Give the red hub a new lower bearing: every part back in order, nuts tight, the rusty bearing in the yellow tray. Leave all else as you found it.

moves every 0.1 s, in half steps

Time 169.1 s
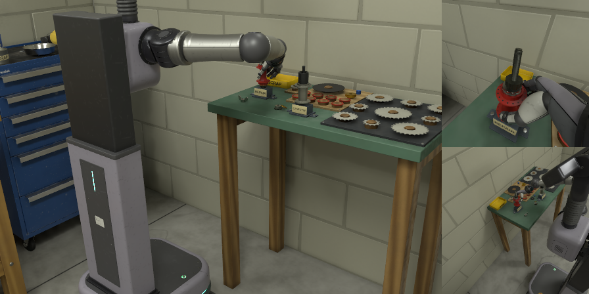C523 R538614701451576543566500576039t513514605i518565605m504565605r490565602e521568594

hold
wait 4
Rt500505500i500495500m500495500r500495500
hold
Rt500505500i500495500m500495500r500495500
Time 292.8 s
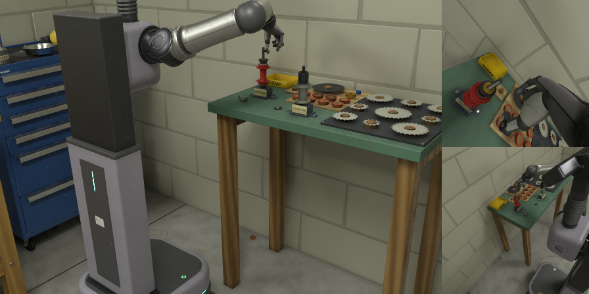C523 R545591692500600500566500575033t514509596i512573600m505536562r492534555e519547599

Rt501480507
Rt499487502i501509500
hold
Rt498498500
hold
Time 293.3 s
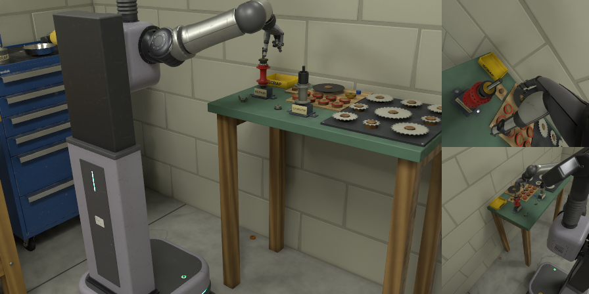C523 R545591692500600500566500575060t513491603i512589604m505536562r492534555e519547599

Rt499501500i500498501
R507502490495506496500t500509501i500490502
R519506470488520492500
R531512453483530487500t500507501
R535514444480536484500t500506500i500496500e499504496
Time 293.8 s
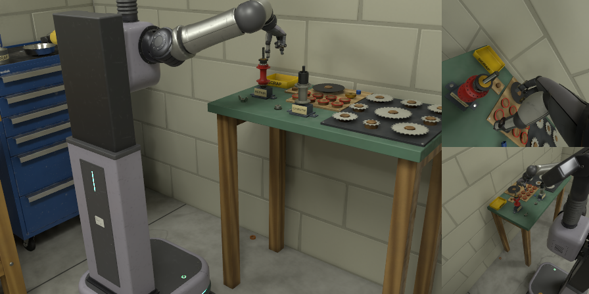C523 R548592688504600495572501569047t513498604i512579606m505536562r492534555e519547599

R537518444478538483500i500496500
R537522446478538483500t500506501i500495501
R536532448477538485500t501523499i502478499m500500498r500500498
R537542446477538487500t500508500i500494500m500501500r500500499
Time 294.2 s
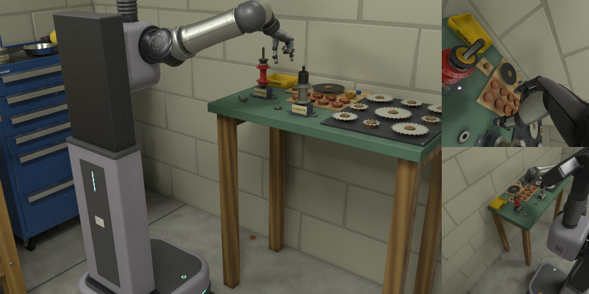C523 R555596678510598481586501552034t513507605i513571606m505536562r492534555e519546599

R537552444476536489500t501519498i501483498m500500498r500500498
R539562447476536489500t499493500i499507500m500500501r500500501
R536570450476534491500t499487500i499511500m500500501
R535576452476534491500i499515500e515506540
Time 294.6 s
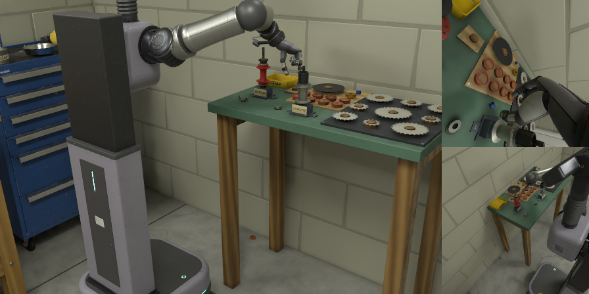C523 R561604669511594468594501534022t513516605i513564606m505536561r492534554e520546603

R534578454475532493500
R534580454477532493500
R525562464481526494500
R515536477
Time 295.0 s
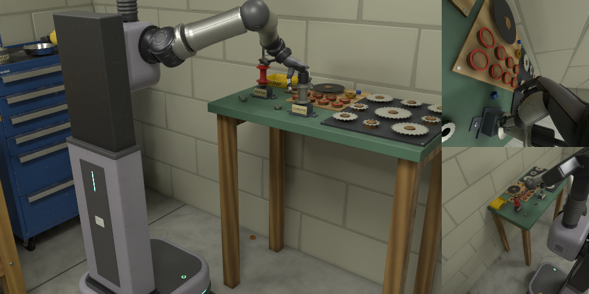C523 R567619660506587452599501514041t512503605i512576606m505537562r492534555e523547611

hold
R499502498
hold
hold
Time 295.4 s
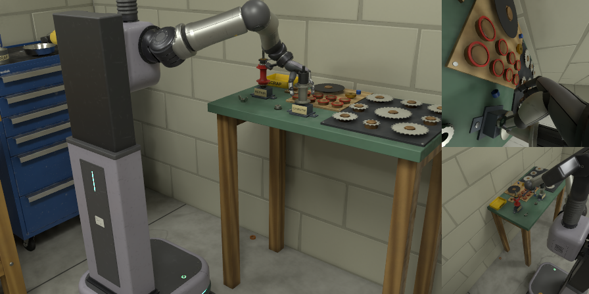C523 R568621659505586450599500511041t512503605i512576606m505537562r492534555e523548613

hold
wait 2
R499510502
R499524502
R499536502
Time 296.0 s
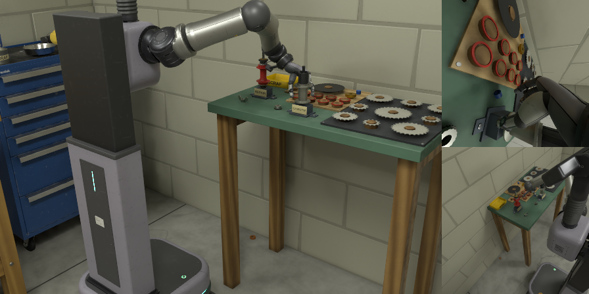C523 R568623659505586450599500511041t512503605i512576606m505537562r492534555e523548614

R499538502
R499534502
R498528501
R498522499
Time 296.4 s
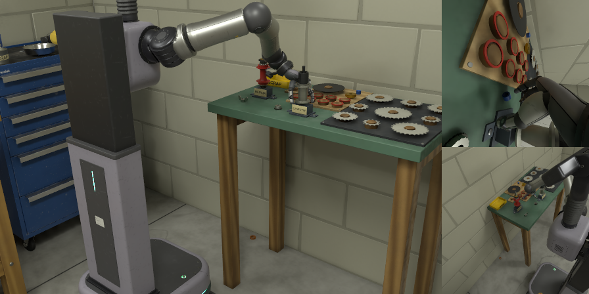C523 R568629659505586450599500511041t512503605i512576606m505537562r492534555e524550616

R498520499
R498518499
R498514499
R498510499
